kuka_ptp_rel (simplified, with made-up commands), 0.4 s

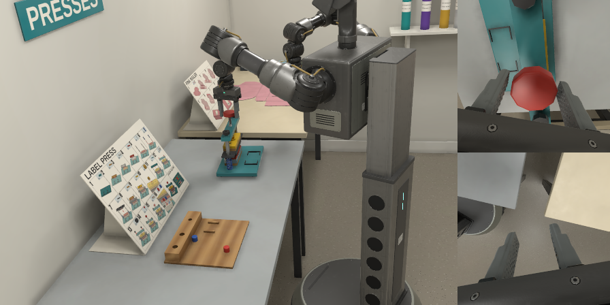R joints 115 45 -118 119 -72 10 111, 460 -316 1001, 0 0 -100, 78 -63 0, 42. L joints 113 2 -121 84 -63 27 -91, 560 61 1015, -1 0 -100, 99 13 -1, 63. Torso joints 755. Base. Camera -687 1573 1759, 58 -69 -43, -79 -61 -9

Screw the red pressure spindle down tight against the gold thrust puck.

L: PTP_REL {A1 0.13, A2 -0.14, A3 -0.23, A4 -0.13, A5 0.18, A6 0.24, A7 -1.01}
L: GRIP(49.7)
